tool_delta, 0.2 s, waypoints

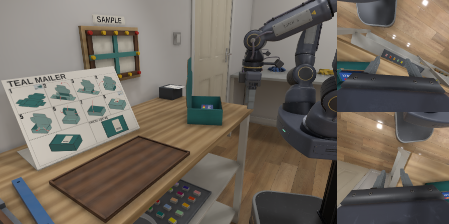R 469 239 1292, 0 100 0, -22 0 -98, 40. L 298 238 797, 0 100 0, -23 0 -97, 72. Base. Camera 380, -1 32 95, 100 2 0

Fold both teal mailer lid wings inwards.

R500500500500500500500 L500500500500500500500 B499477522
